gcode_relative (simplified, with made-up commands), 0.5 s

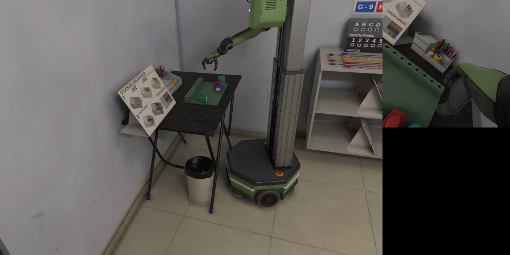R 335 -357 829, 14 -2 -99, 96 -25 14, 58, tips 15 10 124, 24 83 125, 6 83 126, -10 40 66. Base. Camera 497 1716 1628, 0 -85 -53, -100 4 -6

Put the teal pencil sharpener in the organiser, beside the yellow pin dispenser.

G91 G1 X-69.9 Y30.8 Z-28.1 A-0.1 B1.7 C10.1 S58.3
